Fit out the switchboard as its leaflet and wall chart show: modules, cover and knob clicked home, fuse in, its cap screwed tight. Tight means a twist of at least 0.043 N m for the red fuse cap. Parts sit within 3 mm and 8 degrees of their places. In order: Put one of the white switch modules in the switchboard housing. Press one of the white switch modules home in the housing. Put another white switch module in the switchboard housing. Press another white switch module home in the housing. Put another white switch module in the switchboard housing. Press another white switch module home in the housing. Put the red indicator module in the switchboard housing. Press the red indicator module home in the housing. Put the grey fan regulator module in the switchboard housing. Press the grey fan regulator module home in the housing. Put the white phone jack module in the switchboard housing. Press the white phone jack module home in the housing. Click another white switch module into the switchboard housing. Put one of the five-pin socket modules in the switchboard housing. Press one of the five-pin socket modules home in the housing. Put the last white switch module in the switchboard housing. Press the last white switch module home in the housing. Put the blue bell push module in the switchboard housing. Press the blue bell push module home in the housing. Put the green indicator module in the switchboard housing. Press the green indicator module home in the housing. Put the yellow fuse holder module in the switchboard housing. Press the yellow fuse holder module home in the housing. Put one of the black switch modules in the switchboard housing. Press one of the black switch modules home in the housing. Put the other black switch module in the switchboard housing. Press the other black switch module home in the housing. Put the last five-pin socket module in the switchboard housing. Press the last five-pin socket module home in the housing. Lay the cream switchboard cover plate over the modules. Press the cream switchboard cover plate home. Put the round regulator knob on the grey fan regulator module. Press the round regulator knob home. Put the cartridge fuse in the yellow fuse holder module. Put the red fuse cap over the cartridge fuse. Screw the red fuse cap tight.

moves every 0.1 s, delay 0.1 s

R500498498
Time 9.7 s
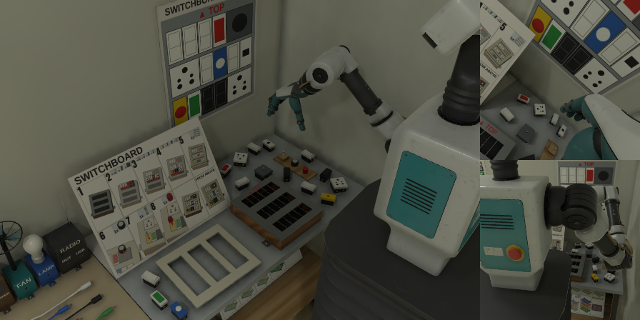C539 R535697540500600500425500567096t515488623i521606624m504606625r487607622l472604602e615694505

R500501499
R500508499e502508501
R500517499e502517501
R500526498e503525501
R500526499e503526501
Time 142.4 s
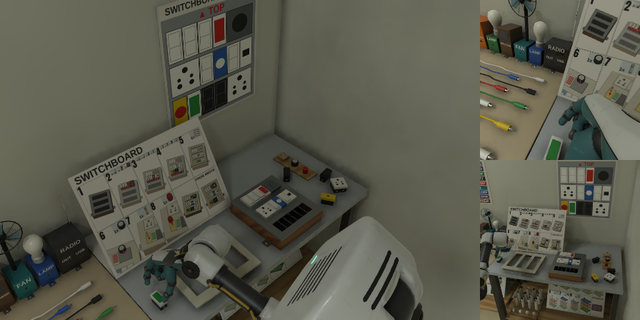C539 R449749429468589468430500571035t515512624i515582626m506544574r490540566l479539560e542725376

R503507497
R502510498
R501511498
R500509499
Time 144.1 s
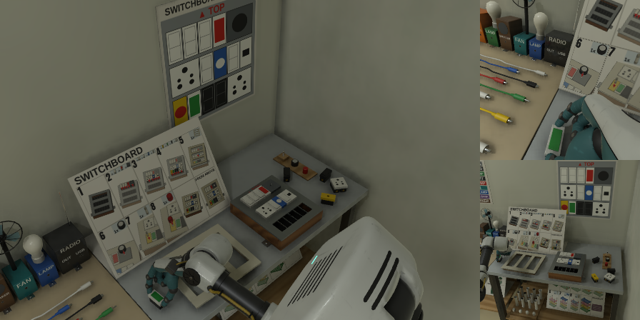C539 R450756428468589468430500571023t514520624i520573626m506544567r490540560l479540554e543726374

R500500500t503518496i499480495m500500497l500501498
Rt502517497i501482496m500501498r500501498
Rl500501499
Rt501522495i503478495m500501499r500501499
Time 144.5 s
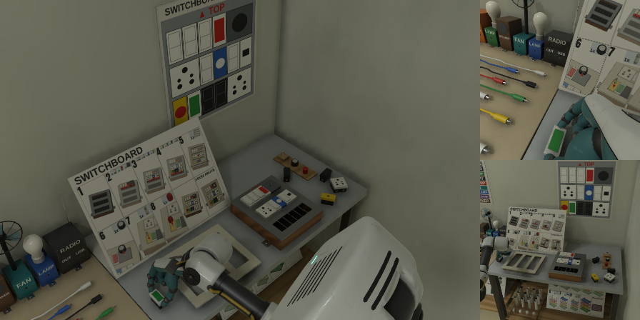C539 R450756429468589468430500571025t516519624i515573625m506544564r490541557l478541551e542726374

R500497499t501526493i503474493r499502499
R500488499
R501476499
R505462502t502524494i504476493
R511455507t501522495i504477494
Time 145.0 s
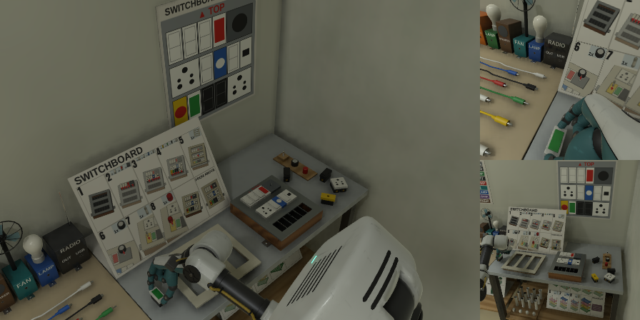C539 R450752429468589468430500571025t516519624i514573625m506545563r490543556l478541551e543726375

R519461514t501521495i504478494
R527473519i503479495
R535487524t501520496
R541494529500501501500t501521495i502478494
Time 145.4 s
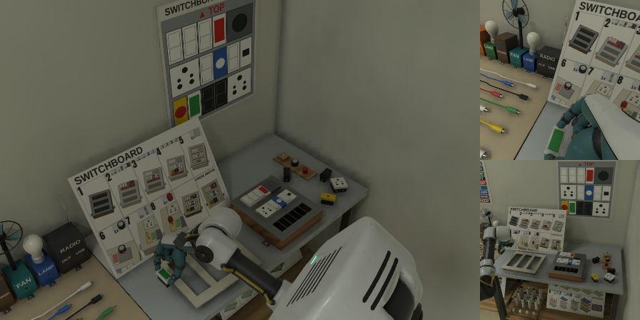C539 R459737435468589468430500571025t515519624i516573625m506545563r490543556l478541551e556719389

R546498533t501522495
R550498535
R553498538
R554498539
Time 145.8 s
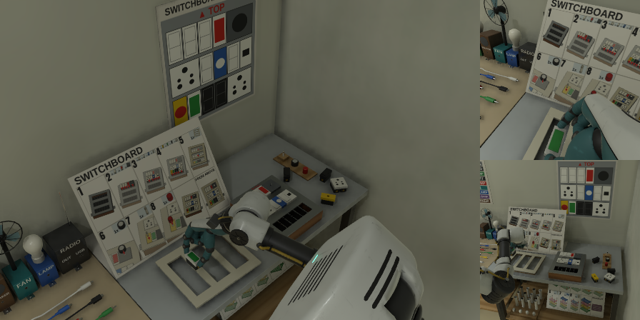C539 R475737447467589469431500572025t515519624i515573625m506545563r489543556l478541551e575706399

R554498539
R552498538t501521496i503479495
R549498536500501499500
R546497534
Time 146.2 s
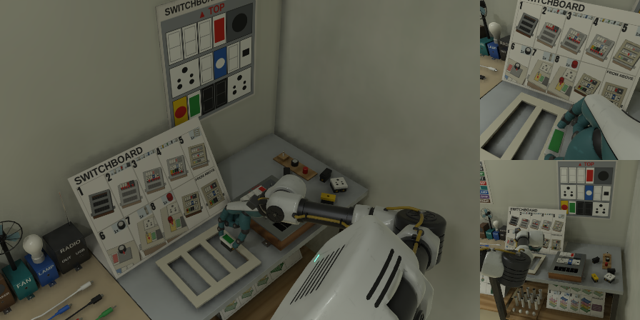C539 R499738464467589468431500572025t515519624i515573625m506545563r489543556l478541551e592669413

R543497532
R544496533500501500500
R545497531
R543496529t501520495i502480495
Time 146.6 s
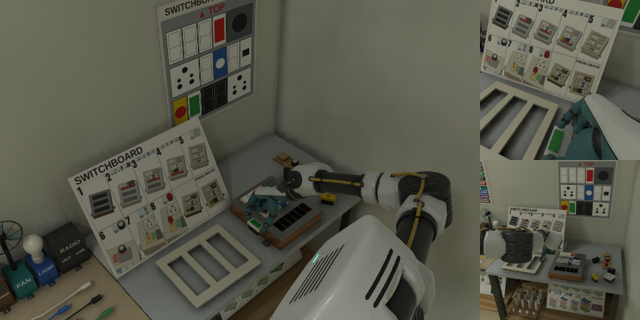C539 R515738476467589469432500573025t515519625i515573625m506545563r489543556l478541551e591660415

R537498524
R531501520500500500500
R523504514t501521495i503479495
R513508507t502523495i504477494
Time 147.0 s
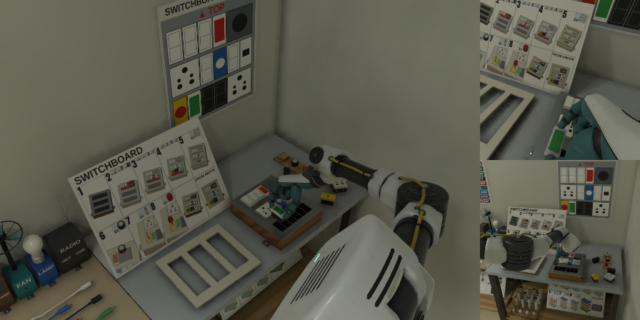C539 R532738489466589469432500573025t515519624i514573625m506545563r489543556l478541551e588670414

R506508502
hold
Rt502524494i503476493
R500498497t502525494i502475493
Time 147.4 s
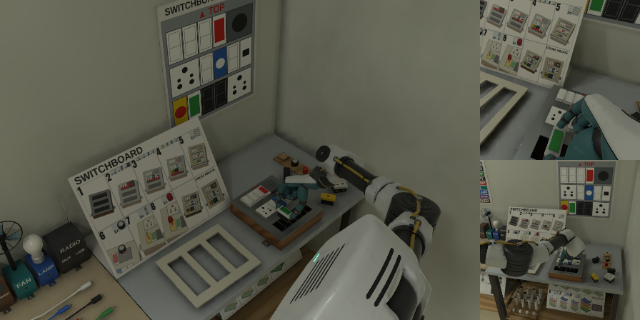C539 R534741490467589469432500573025t515519624i516573625m506545563r489543556l478541551e586674414

hold
Rt502526493i503474492
Rt502525494i504476493
Rt502523494i504477494
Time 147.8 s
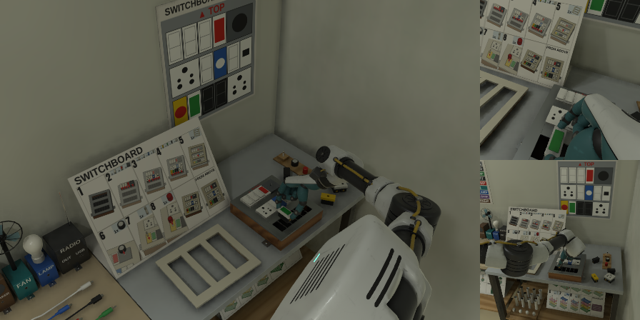C539 R534741490467589469432500573025t515519624i514573625m506545563r489543556l478541551e587674414

hold
R500496497
hold
R499497497t502524494
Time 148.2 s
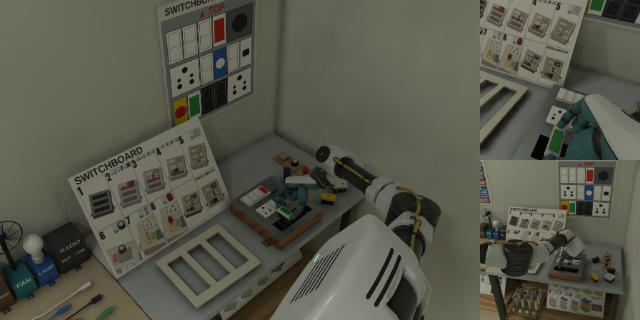C539 R534741490467589469432500573025t515519624i516573625m506545563r489543556l478541551e587674414

R499498497
hold
hold
R500499497
R500501497
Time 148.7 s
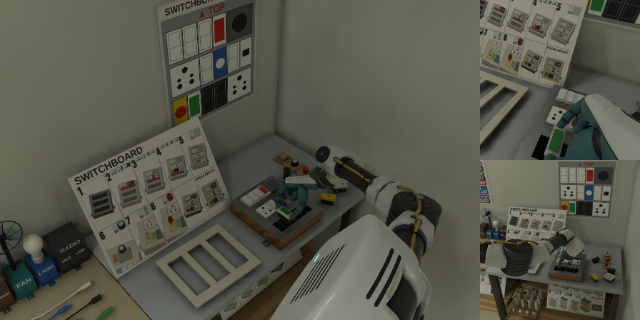C539 R534741490467589469432500573025t515519624i516573625m506545563r489543556l478541551e587673414

R500503497
R500503497
R500504498
R500504498
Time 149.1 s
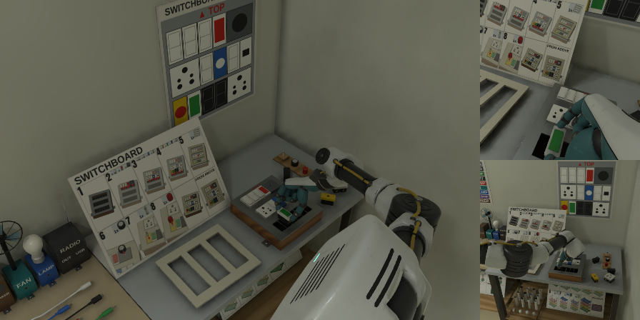C539 R534742490467589469432500573025t515519624i516573625m506545563r489543556l478541551e587674414

R500504498
R500504497
R500504497
R500504497
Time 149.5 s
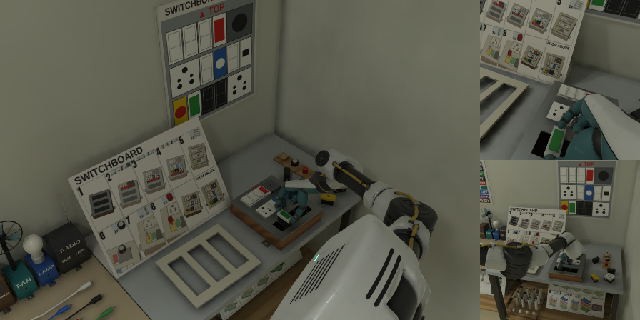C539 R534745490467589469432500573025t515519624i516573625m506545563r489543556l478541551e585678413

R500504498
R500505498
R500505498
R500505498
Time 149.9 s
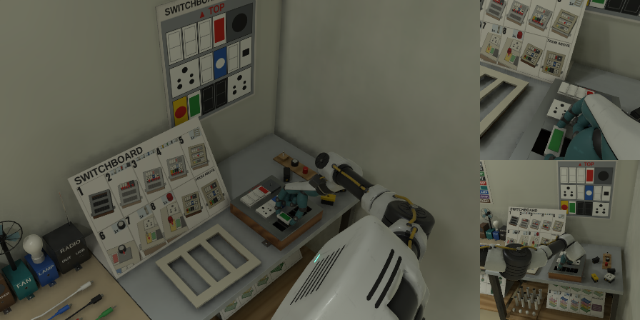C539 R534747490467589469432500573025t515519624i516573625m506545563r489543556l478541551e584679413

hold
hold
R499499497t501519496i501482496
R499498497t500506499i500494499
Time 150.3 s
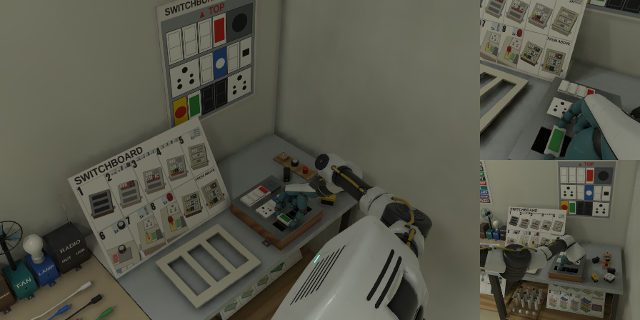C539 R534748490467589469432500573025t516519624i516573625m506545563r489543556l478541551e583680413

R499497497t500499500i500501500
R500495498t500497500i501503500
R500488498t501495500i501504500
R501482497t500494500i500507500m500499505r500498504l500500503
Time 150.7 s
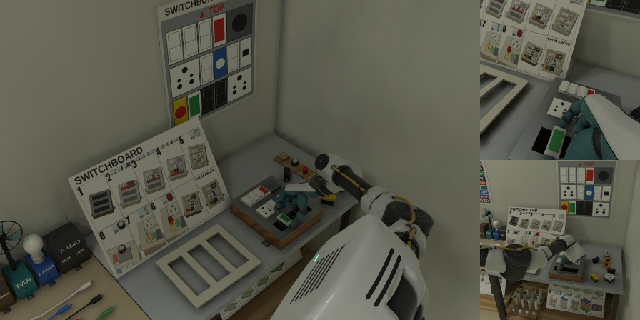C539 R534747490467589469432500573029t515516624i516576625m506545563r489543556l478541551e584680413

R509485490t500496500i500505500m500499506r500499503l500499503
R517492482i499503500m500500506r500498506l501498506
R520498480m500500506r500499504l501499503
R513504485m500500505r500500504l500500503
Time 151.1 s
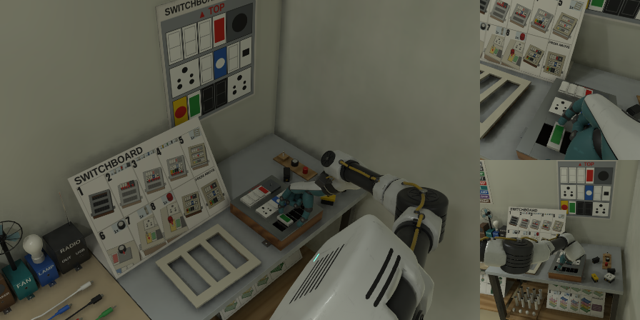C539 R539744486467589469432500573036t515512624i515582626m506544569r490541561l478540556e590669414

R506509492r500500502l500500502
R501511495m500500502r500500502
R500512495i500498500r500500502
Ri500497500r500500502l501500501
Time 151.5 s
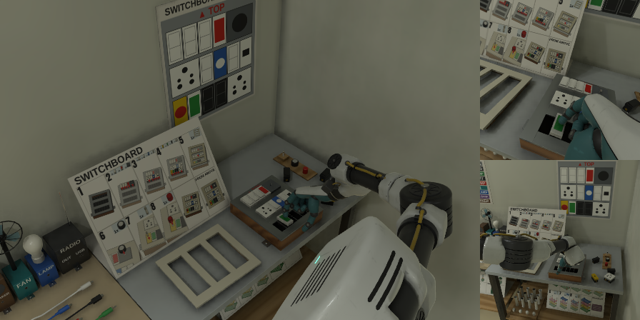C539 R541746484466589470432498573037t515512624i516584625m506544574r490541564l478540558e592666414

Ri499498500
R500506495r500499501
Ri498498500
Rl500499501
R500501495
R501494495i498498501
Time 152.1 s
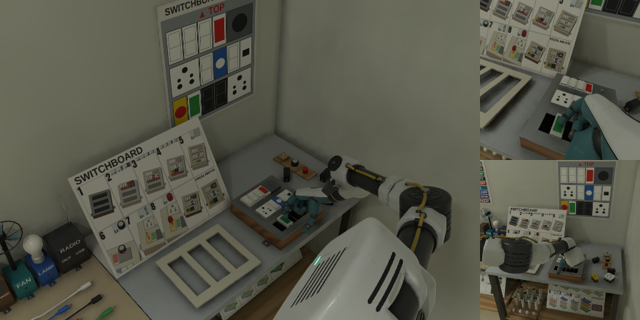C539 R541747484465589471432497573036t515512624i516582625m506544574r490540566l479539559e592668413

R496484494499497497500i498497501
R486474492502493496500
R474473489505487495500i501500500
R464483484507481494500i501501499
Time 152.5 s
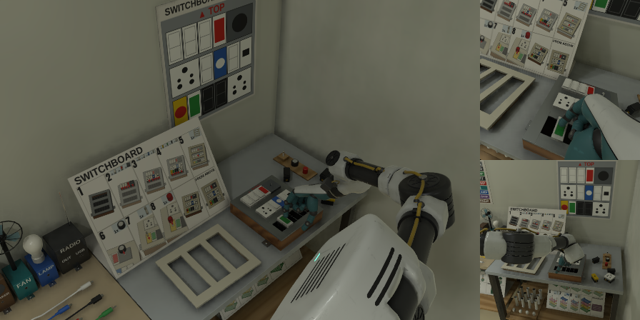C539 R538741483471591470428499569035t515512624i514580626m506544574r490540566l478539560e590656416

R457491482509476493500
R453496481511473493500i500501500
R450497482513472494500
R447498481515471495500
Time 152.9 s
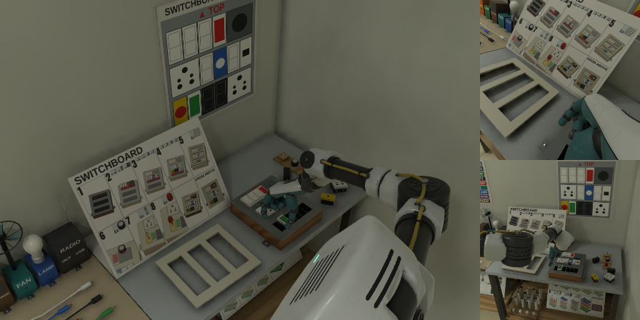C539 R524738477486595473411500546036t515512624i515581625m506544574r490540566l478539560e590666415

R448498482515472496500
R452498483514474498500
R459498485512477499500
R469498487510482500500
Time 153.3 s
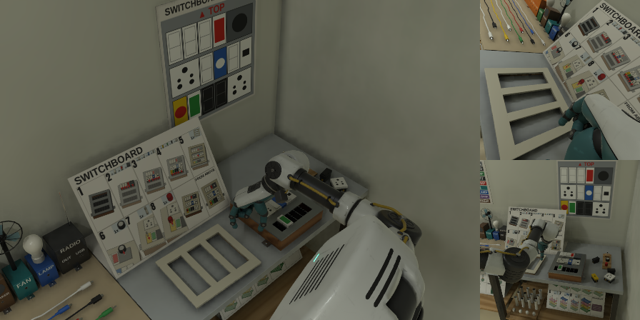C539 R504738471499599490400500509036t515512624i515581626m506544574r490540566l478539560e577687413

R480498491507488500500
R491498495504494500500
hold
hold
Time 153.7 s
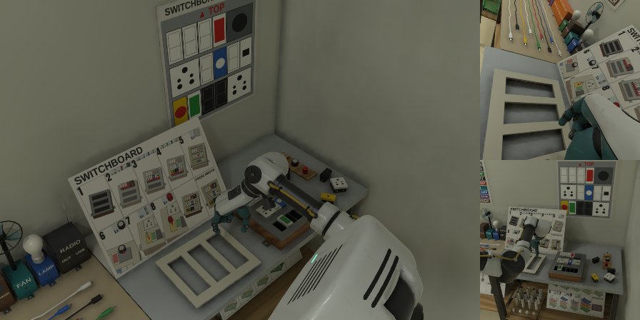C539 R495738469500600500401500490036t515512624i515581626m506544574r490540566l478539560e568694411

hold
hold
R500499499
R501500499
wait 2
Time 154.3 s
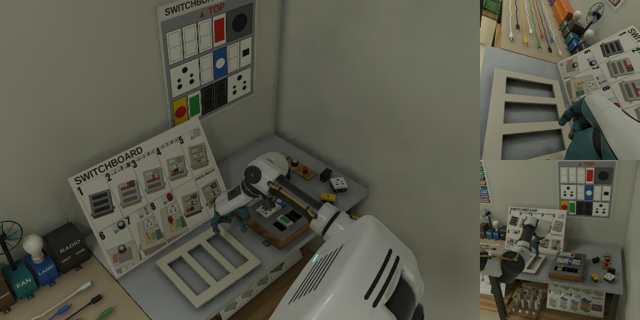C539 R495739469500600500401500490036t515512624i515581626m506544574r490540566l478539560e568694411

hold
hold
B503494493
B510484481
B517472467
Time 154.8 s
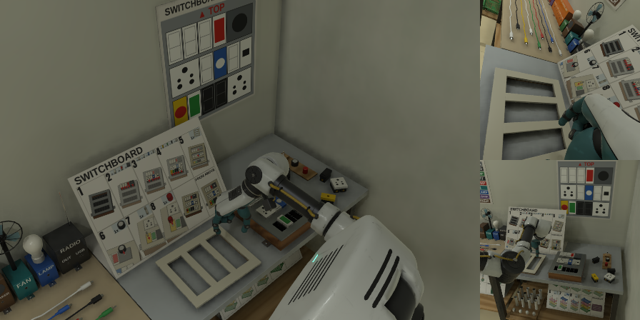C539 R498738470500600501400500491036t515512624i515581626m506544574r490540566l478539560e571694414

B522461455
B526453445
B528449440
R500498499 B528447439
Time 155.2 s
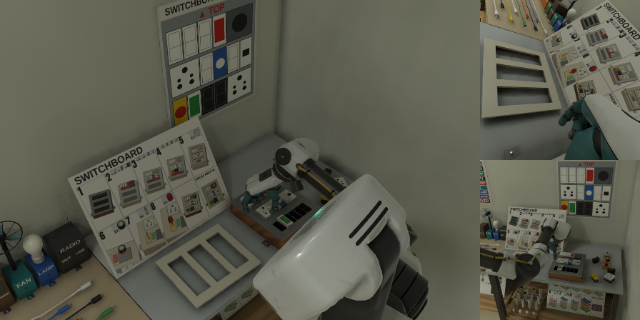C539 R524739495500600500400500506036t515512624i515581626m506544574r490540566l478539560e589694428

B527449440
B524455446
B520463457
B515473469
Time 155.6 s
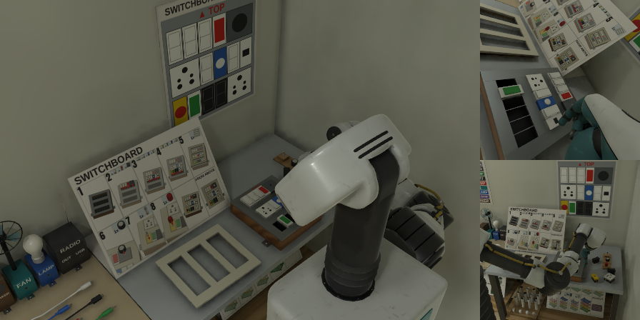C539 R556739515500600500402500521036t515512624i515581626m506544574r490540566l478539560e607694437

B509486482
hold
hold
hold
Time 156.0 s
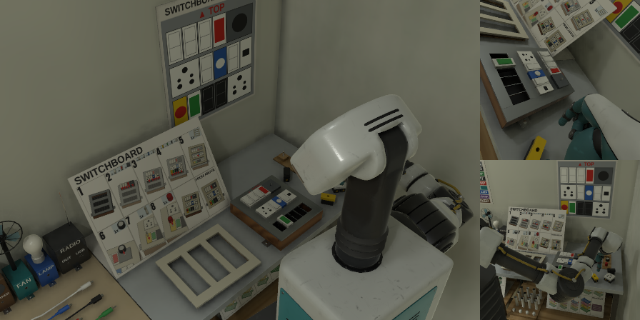C539 R569739521500600500404500527036t515512624i515581626m506544574r490540566l478539560e616694440

hold
hold
hold
hold
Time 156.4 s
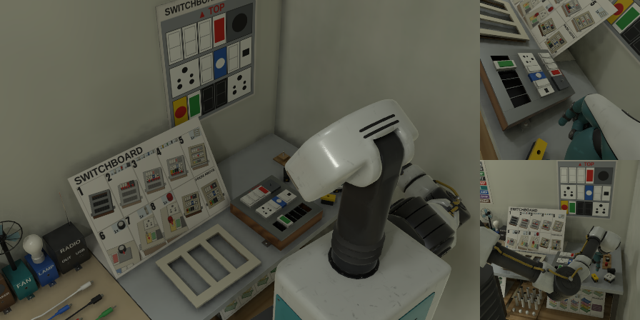C539 R569738521500600500404500527036t515512624i515581626m506544574r490540566l478539560e615694441

hold
hold
hold
hold
